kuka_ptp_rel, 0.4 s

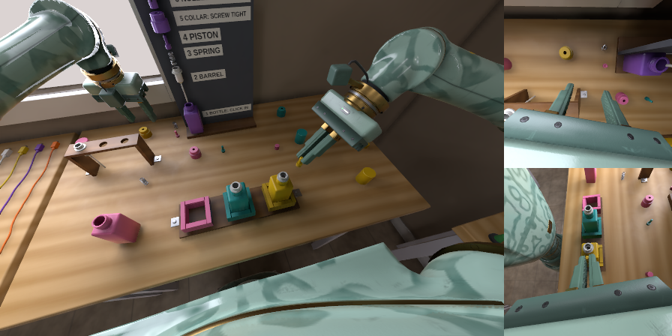R joints 78 74 -59 132 -85 85 -70, 345 -183 169, -11 63 -77, 99 17 0, 6. L joints 96 29 -76 74 117 -114 -114, 623 189 131, 14 -4 -99, -24 -97 0, 53. Torso joints 280. Base. Camera 159 -18 444, 55 -14 -82, -25 -97 0

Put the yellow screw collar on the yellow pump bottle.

R: PTP_REL {A1 0.06, A2 0.13, A3 -0.03, A4 0.16, A5 -0.17, A6 0.25, A7 -0.22}
R: GRIP(5.8)
L: PTP_REL {A1 -4.34, A2 -6.45, A3 4.95, A4 -24.46, A5 -11.26, A6 9.61, A7 -23.45}
